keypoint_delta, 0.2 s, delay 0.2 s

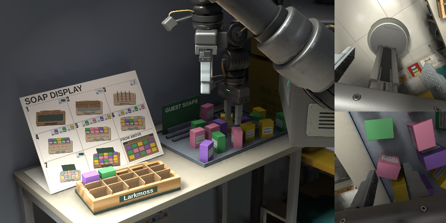R 208 713 1750, -1 100 0, -54 0 84, 43. L 82 393 1202, 0 100 0, 11 0 99, 110. Base. Camera 821, -1 36 93, 100 2 0

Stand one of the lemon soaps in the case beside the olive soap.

R557515543503501501502501500 L500500499 B500500500
